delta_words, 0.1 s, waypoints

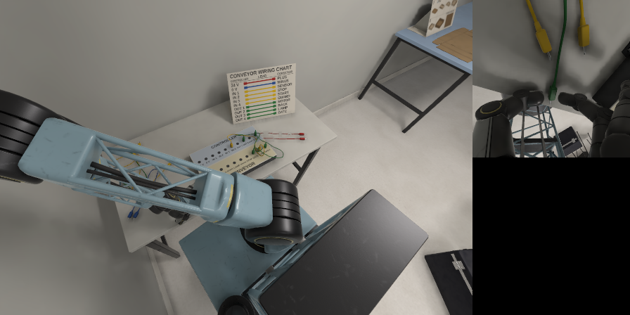R -214 957 311, 20 96 19, 48 -26 84, 23, tips 0 -25 157, 30 124 157, 0 22 160, -30 97 175. Base. Head -37 58. Camera 969, 0 85 53, 100 0 0

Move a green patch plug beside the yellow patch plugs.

R right 8 up 21 away 9 ccw 1 close 1t500499501i500500500m500500499r500555443 B500500500 E503500
